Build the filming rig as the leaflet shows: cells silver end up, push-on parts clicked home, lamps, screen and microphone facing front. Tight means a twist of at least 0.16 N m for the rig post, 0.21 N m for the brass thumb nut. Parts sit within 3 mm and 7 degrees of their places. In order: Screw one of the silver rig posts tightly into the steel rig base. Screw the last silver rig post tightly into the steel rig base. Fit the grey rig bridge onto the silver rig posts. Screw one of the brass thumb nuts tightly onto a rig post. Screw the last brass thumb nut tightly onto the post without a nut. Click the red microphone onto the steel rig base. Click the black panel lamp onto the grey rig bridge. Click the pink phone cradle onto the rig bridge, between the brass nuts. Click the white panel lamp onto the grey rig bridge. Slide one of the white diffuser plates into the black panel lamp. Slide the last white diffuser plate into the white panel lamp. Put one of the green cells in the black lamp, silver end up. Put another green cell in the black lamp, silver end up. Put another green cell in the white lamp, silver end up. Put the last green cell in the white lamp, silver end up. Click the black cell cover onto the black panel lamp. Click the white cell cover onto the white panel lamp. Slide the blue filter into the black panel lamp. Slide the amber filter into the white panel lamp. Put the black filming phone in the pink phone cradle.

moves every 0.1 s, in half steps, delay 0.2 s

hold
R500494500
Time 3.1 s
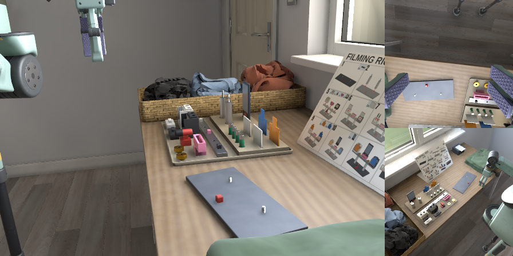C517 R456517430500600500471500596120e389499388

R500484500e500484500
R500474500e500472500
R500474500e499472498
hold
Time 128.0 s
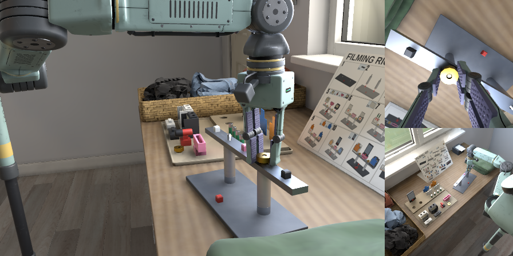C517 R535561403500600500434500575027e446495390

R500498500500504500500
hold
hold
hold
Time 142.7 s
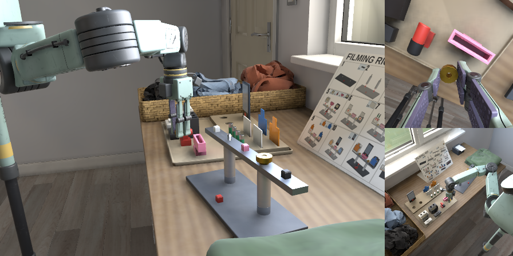C517 R493569490500600500576500435027e467507404

R532448447498422501500e476510472
R530454448500424500500
R530456448500424500500
R530464448498424501500e479492483
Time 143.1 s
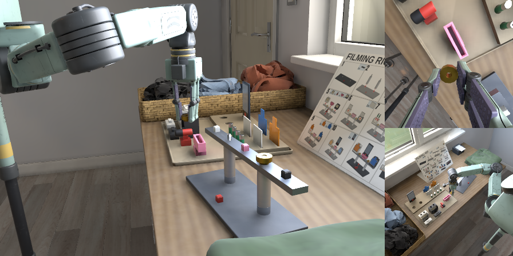C517 R499559480500600500598500480027e461508398

R530472448498422501500e473476482
R532478447500422500500e477486484
R532482447500422500500e475480485
R530488448500424500500e478488486
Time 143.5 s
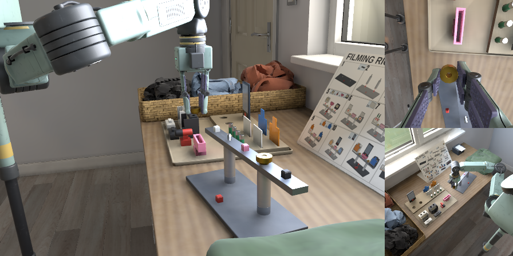C517 R506552467499600500590501543027e456506394

R528492449500424500500e477484487
R530496448500424500500e480488489
R531498445499424498500e485504488
R529500446499422498500e489518488
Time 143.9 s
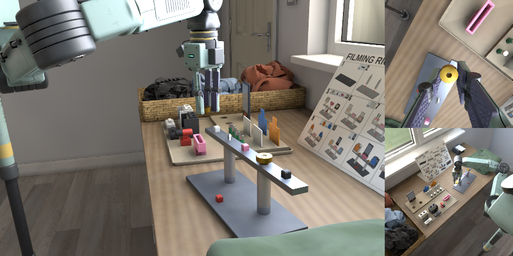C517 R512550457499600500559501581027e452503392

R528504449500424500500e488496493
R530508448500424500500e488494493
R530512448500424500500e493508493
R526524456500434500500
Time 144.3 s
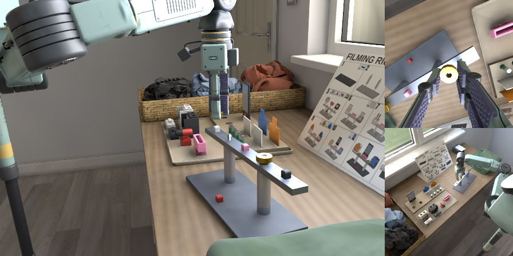C517 R519551444499600500499500600027e449504390

R517530469499454498500
R509522482499474498500
hold
R500500500500498500500
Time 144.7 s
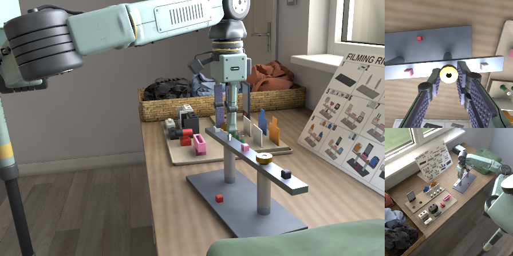C517 R522556439499600500470500596027e449508388

hold
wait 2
R501502502
R502504503
R501508502
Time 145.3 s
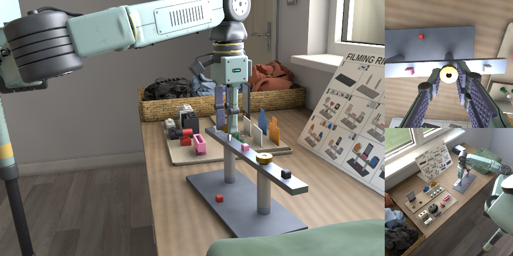C517 R522556439499600499470500595027e449508388

R500510500
R500510500
R500508500
R500508500
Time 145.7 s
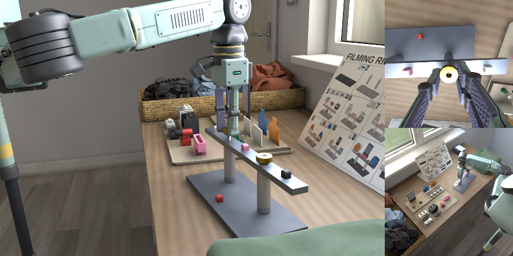C517 R522558439499600500470500595027e449509388

R500508500
R500506500
hold
hold
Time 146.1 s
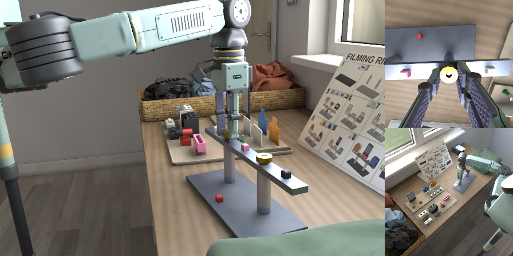C517 R523560439500600499470500595027e449510388

R500504500502500499514
hold
hold
hold
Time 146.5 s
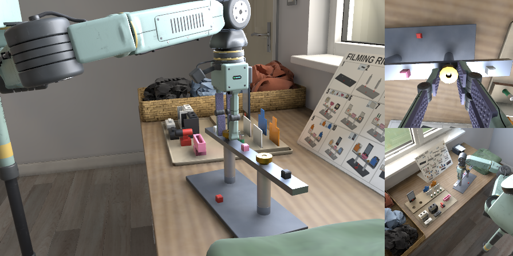C517 R523560439500600500470500595034e449511388

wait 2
R499498498
R497496499
R497496499
hold
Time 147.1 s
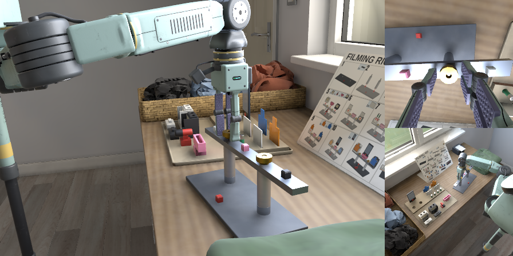C517 R522560439500600500470500595041e448510388

hold
R500500500500518500477
R500500500500538500500
R500500500500566500500
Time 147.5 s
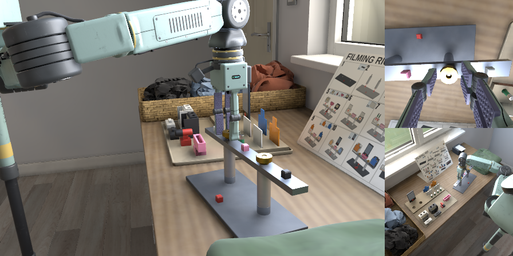C517 R522559439500600500471500596041e448510388

R500502500500590500500
R498500501500602500500
R498500501500602500500
R498500501500604500500
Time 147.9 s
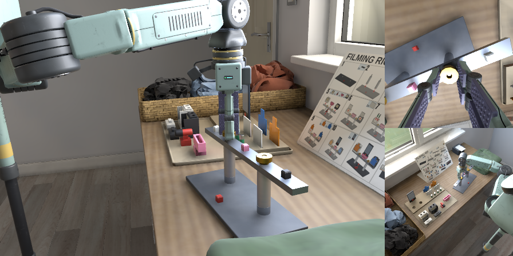C517 R522560438500600500525500597027e448507388

R499500503500602500500
R501500502500602500500
R501500502500602500500
R501500502500604500500
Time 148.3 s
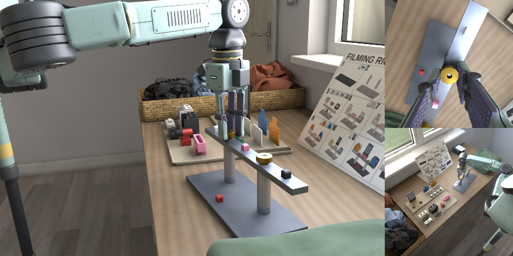C517 R522560438500600499590500544027e447503388

R501500502500604500500
R501500502499604498500
R501500502499604498500
R501500502500604500500
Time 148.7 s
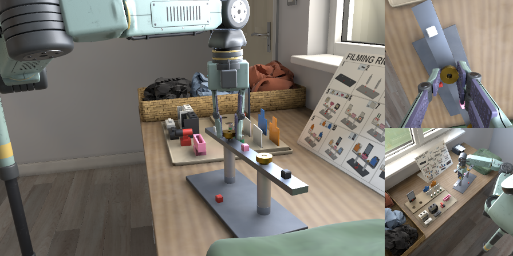C517 R522560439500600499595500469027e446498390

R503500501500604500500
R503500501499602498500e503502501
R503500501499602498500
R502500499500604500500
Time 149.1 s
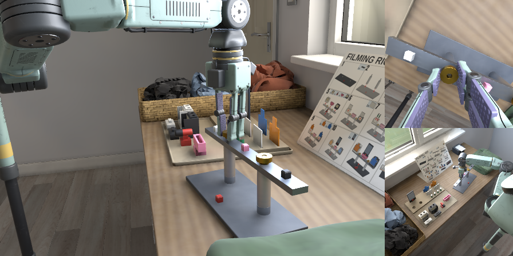C517 R522560439499600499555500416027e446495391

R502500499499604498500e501500502
R502500499497604499500e503512498
R502500499498604501500
R502500499500602500500e500500500
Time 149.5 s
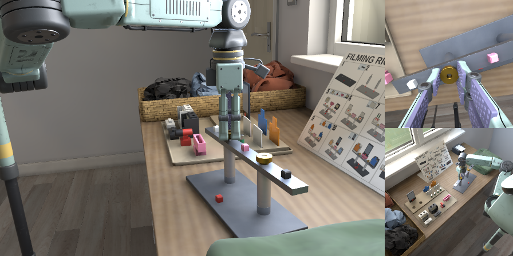C517 R522560439499600500480499402027e446495391

R500500500499604498500e501508497
R499500498497606499500
R499500498498604501500e498488504
R499500498500604500500e501506497
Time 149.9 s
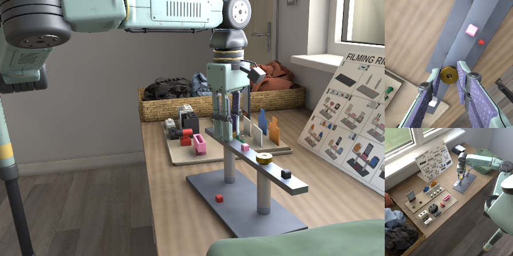C517 R522560439499600500418499443027e446495391

R499500498500602500500
R499500498498604501500
R499500498498596501500e498480508
R497500499498560501500
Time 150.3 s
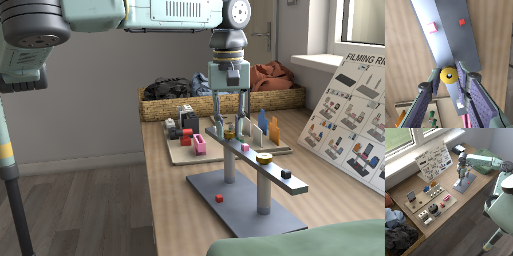C517 R522560439499600501401499516027e446493391

R497500499500522500500
hold
hold
R500500500500500500500
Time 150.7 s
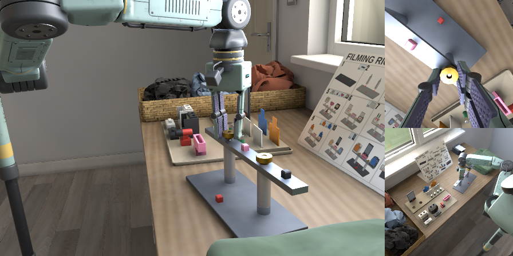C517 R522560439500600501414500551027e445492392

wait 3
R498500501500476500510
R497500499500450500500
R497500499500422500500
R500500500500400500500
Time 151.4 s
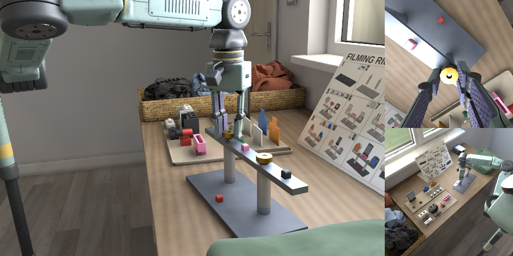C517 R522560439500600500409499541030e445493391

R501500502500392500500
R500500500500390500500
R500500500500390500500
R500500500500390500500
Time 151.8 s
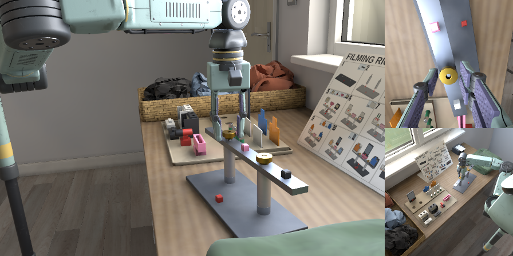C517 R522560439499600500408500460037e446498390

R501500502501388502500e509532496
R500500500498392501500
R500500500500392500500
R500500500500390500500
